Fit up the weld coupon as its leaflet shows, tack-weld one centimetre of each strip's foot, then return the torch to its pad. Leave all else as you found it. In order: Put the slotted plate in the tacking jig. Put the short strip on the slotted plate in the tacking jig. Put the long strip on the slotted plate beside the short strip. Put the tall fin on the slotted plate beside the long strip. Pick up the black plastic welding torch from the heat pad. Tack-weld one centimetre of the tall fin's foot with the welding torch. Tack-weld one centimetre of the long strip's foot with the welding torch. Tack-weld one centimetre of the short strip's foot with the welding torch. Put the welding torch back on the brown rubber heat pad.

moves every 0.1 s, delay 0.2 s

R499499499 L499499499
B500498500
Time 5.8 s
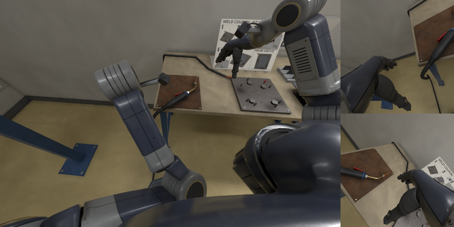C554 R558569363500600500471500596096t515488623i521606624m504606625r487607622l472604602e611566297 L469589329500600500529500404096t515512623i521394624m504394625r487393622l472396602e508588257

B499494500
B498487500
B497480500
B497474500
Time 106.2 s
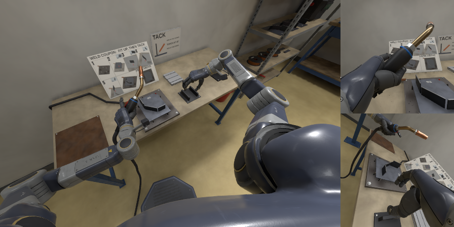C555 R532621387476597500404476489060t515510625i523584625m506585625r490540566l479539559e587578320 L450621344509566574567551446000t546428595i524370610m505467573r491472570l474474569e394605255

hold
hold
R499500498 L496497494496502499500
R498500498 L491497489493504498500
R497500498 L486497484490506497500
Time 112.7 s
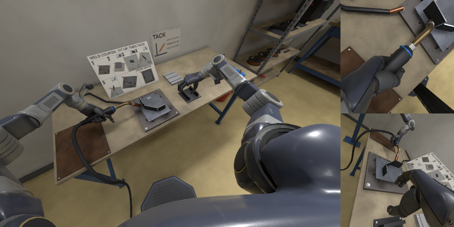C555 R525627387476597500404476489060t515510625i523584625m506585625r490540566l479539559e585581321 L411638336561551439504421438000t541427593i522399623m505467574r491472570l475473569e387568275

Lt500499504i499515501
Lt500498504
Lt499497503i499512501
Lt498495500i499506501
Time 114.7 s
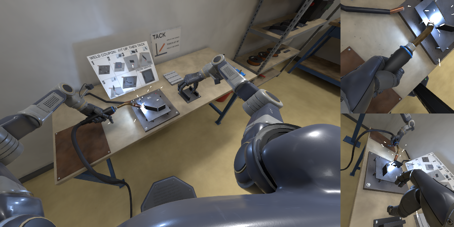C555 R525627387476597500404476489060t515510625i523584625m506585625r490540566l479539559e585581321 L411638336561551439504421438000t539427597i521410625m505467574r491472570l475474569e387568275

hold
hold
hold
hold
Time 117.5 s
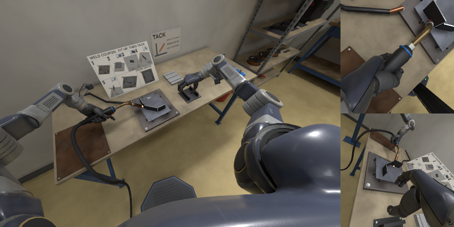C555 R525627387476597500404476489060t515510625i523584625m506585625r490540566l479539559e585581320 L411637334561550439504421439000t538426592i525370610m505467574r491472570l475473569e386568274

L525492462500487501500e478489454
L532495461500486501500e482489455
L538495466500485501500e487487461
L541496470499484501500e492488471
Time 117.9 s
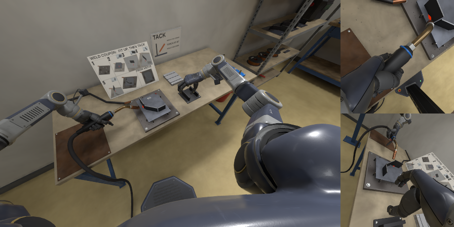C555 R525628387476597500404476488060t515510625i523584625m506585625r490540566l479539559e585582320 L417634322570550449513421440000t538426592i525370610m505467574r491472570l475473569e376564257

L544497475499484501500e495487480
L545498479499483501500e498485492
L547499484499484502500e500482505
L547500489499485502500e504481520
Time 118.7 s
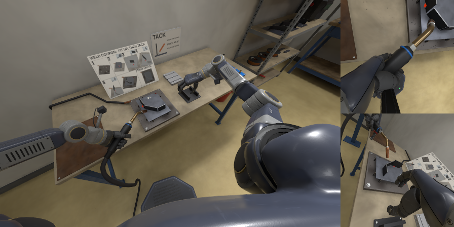C554 R525627387476597500404476489060t515510625i523584625m506585625r490540566l479539559e584582321 L455634306585551486539421453000t537427593i525370610m505467574r491471570l474473569e373552249

L509499499499496501500
hold
hold
hold
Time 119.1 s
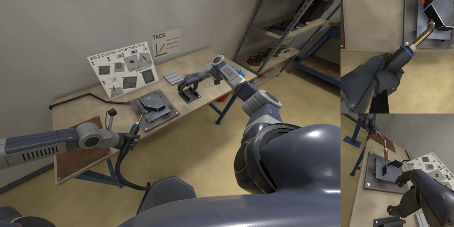C555 R525628387476597499404476489060t515510625i523584625m506585625r490540566l479539559e584582320 L465635307586550494543421457000t537427593i525370610m505467574r491471570l474473569e376550258

L500498498499500502500
L500498498
hold
hold
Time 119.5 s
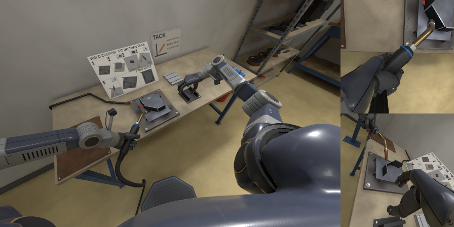C555 R525628387476597500404476489060t515510625i523584625m506585625r490540566l479539559e584582321 L465635307586551494544421457000t537427593i525370610m505467574r491471570l474473569e377550259

hold
hold
hold
hold
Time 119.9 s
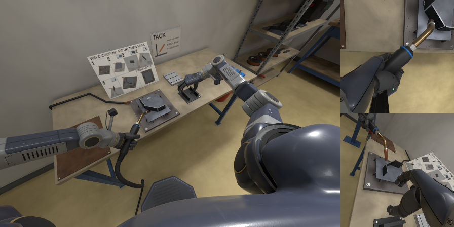C555 R525628387476597500404476489060t515510625i523584625m506585625r490540566l479539559e584582321 L464635307586551494544421457000t537427593i525370610m505467574r491471570l474473569e377550259

hold
hold
hold
hold
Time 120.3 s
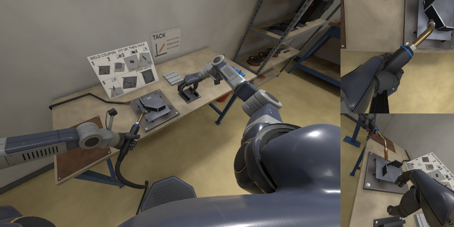C555 R525628387476597500404476489060t515510625i523584625m506585625r490540566l479539559e584582321 L464635307586551494544421457000t537427593i525370610m505467574r491471570l474473569e377550259

hold
hold
hold
hold
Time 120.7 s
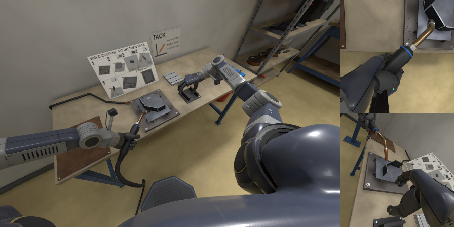C555 R525628387476597500404476489060t515510625i523584625m506585625r490540566l479539559e584582321 L464635307586551494544421457000t537427593i525370610m505467574r491471570l474473569e377550259

hold
hold
hold
hold
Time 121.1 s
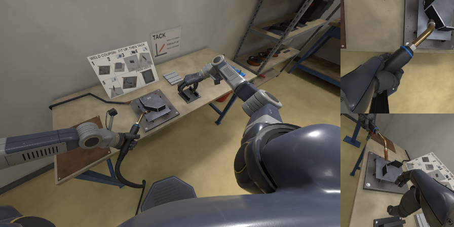C555 R525628387476597500404476489060t515510625i523584625m506585625r490540566l479539559e584582321 L464635307586551494544421457000t537427593i525370610m505467574r491471570l474473569e377550259

hold
hold
hold
hold
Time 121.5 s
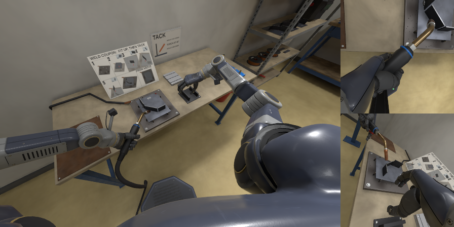C555 R525628387476597500404476489060t515510625i523584625m506585625r490540566l479539559e584582321 L464635307586551494544421457000t537427593i525370610m505467574r491471570l474473569e377550259

hold
hold
hold
L500501503499498501500
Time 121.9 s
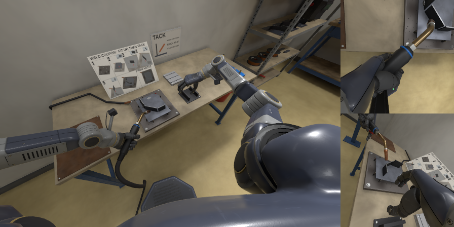C555 R525628387476597500404476489060t515510625i523584625m506585625r490540566l479539559e584582321 L464635307586551494544421457000t537427593i525370610m505467574r491471570l474473569e377550259

L501505506498497500500
L501505506
L501504505
hold
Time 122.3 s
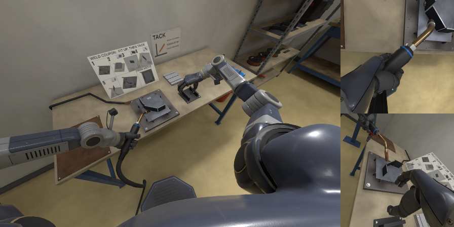C555 R525628387476597500404476489060t515510625i523584625m506585625r490540566l479539559e584582321 L465637309586550496544421458000t537427593i525370610m505467574r491471570l474473569e377552260

hold
hold
hold
hold
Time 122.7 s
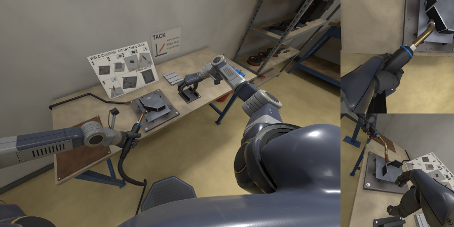C555 R525628387476597500404476489060t515510625i523584625m506585625r490540566l479539559e584582320 L465638310586550496544420459000t537427593i525370610m505467574r491471570l474473569e377553261

L501498499
hold
hold
hold
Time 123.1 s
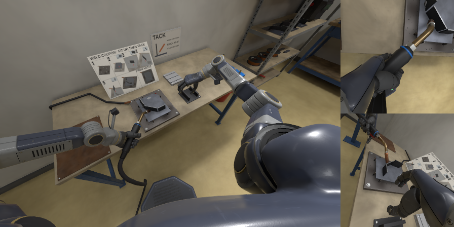C555 R525628387476597500404476489060t515510625i523584625m506585625r490540566l479539559e584582321 L465638310586550496544420459000t537427593i525370610m505467574r491471570l474473569e377553261

Lt502500506i498505504
Lt500500507i497510507
Li498513508
Lt498497501i499513507
Lt497494496i499514506
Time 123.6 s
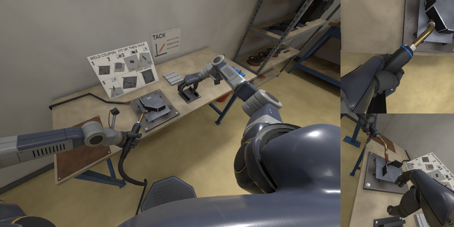C555 R525628387476597500404476489060t515510625i523584625m506585625r490540566l479539559e584582320 L465638310586550496544420459000t539429599i523375613m505467574r491471570l474473569e377553261

Lt496492492i499514505
Lt497493493i499514505
Lt497493493i500515504
hold
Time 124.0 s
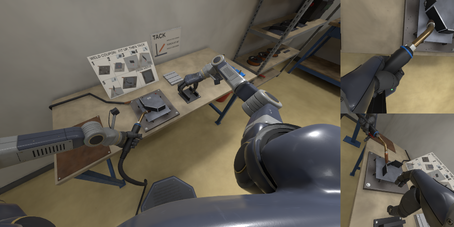C555 R525628387476597500404476489060t515510625i523584625m506585625r490540566l479539559e584582320 L465638310586550496544420459000t537429600i522391621m505467574r491471570l474473569e377553261

hold
Lt504499500i499515502
Lt503499499
Lt501498497i499515502
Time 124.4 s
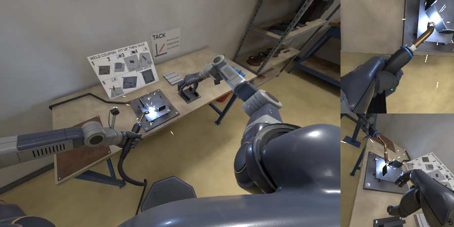C555 R525628387476597500404476489060t515510625i523584625m506585625r490540566l479539559e584582321 L465638310586550496544420459000t535427598i522400624m505467574r491471570l474473569e377553261

Lt498496495i500515500
Lt497495494i500515500
Lt497494494i500515500
hold
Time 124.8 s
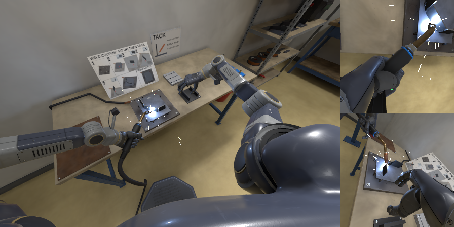C555 R525628387476597500404476489060t515510625i523584625m506585625r490540566l479539559e584582321 L465638310586550496544420459000t538429598i521410625m505467574r491471570l474473568e377553261

hold
Lt505499502i500497501
Lt503498502i500498501
Lt500497501
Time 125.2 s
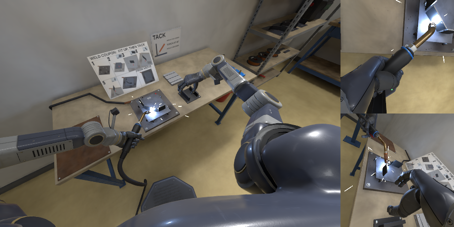C555 R525628387476597500404476489060t515510625i523584625m506585625r490540566l479539559e584582321 L465638310586550496544420459000t536427595i521417625m505467574r491471570l474473568e377553261

Lt497494497i500504502
Lt496491492i500507502
Lt496491492i500509502
hold
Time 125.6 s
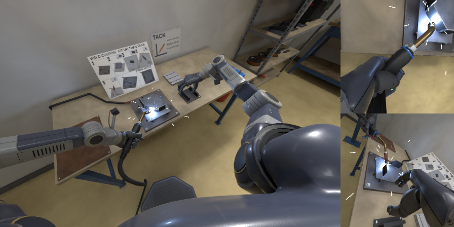C555 R525628387476597500404476489060t515510625i523584625m506585625r490540566l479539559e584582320 L465638310586550496544420459000t538429600i521410625m505467574r491471570l474473568e377553261

hold
hold
hold
hold
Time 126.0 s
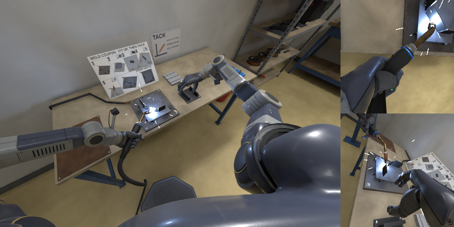C555 R525628387476597500404476489060t515510625i523584625m506585625r490540566l479539559e584582321 L465638310586550496544420459000t536428598i521408626m505467574r491471570l474473568e377553261

hold
hold
hold
hold
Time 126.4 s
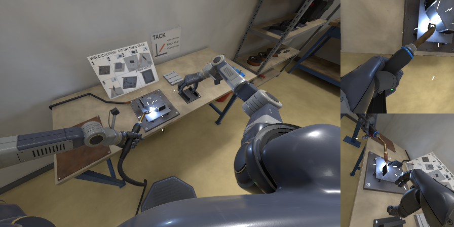C555 R525628387476597500404476489060t515510625i523584625m506585625r490540566l479539559e584582321 L465638310586550496544420459000t536428598i521408626m505467574r491471570l474473568e377553261

hold
hold
hold
hold
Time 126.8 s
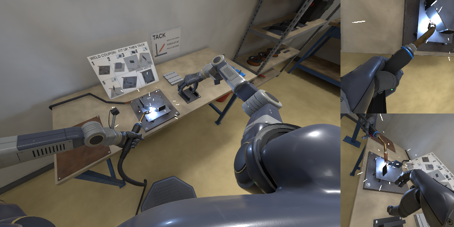C555 R525628387476597500404476489060t515510625i523584625m506585625r490540566l479539559e584582321 L465638310586550496544420459000t536428598i521408626m505467574r491471570l474473568e377553261

hold
hold
hold
hold
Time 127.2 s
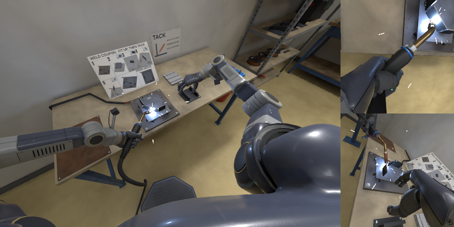C555 R525628387476597500404476489060t515510625i523584625m506585625r490540566l479539559e584582321 L465638310586550496544420459000t536428598i521408626m505467574r491471570l474473568e377553261

hold
hold
hold
hold
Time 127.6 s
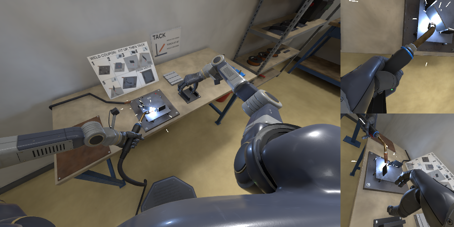C555 R525628387476597500404476489060t515510625i523584625m506585625r490540566l479539559e584582321 L465638310586550496544420459000t536428598i521408626m505467574r491471570l474473568e377553261

hold
Lt505499500i500496500
Lt503498499i500490499
Lt501496497i502485497
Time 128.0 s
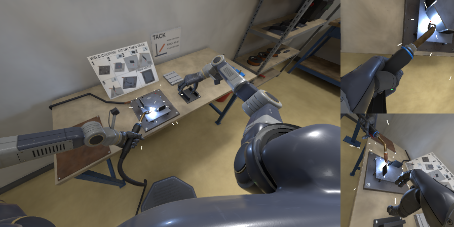C555 R525628387476597500404476489060t515510625i523584625m506585625r490540566l479539559e584582321 L465638310586550496544420459000t536428598i521408626m505467574r491471570l474473568e377553261

Lt497494494i503486496
Li504486495
Lt497494494i504487494
Lt497494494i504487493
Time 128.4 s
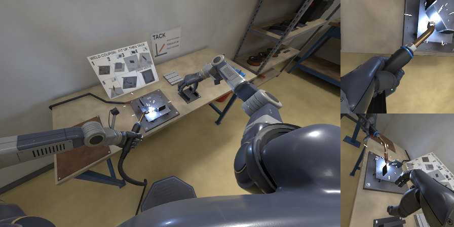C555 R525628387476597500404476489060t515510625i523584625m506585625r490540566l479539559e584582321 L465638310586550496544420459000t538428598i522390622m505467574r491471570l474473569e377553261

Lt497495494i502489492
Lt497495494i500492494
hold
hold
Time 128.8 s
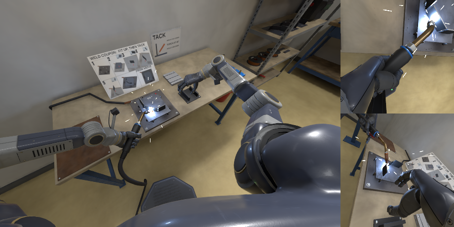C555 R525628387476597500404476489060t515510625i523584625m506585625r490540566l479539559e584582320 L465638310586550496544420459000t536426595i526374614m505466574r491471570l474473569e377553261

Lt505502506i501494495
Lt505504508i502494495
Lt503504508i502493494
Lt499501503i501493493
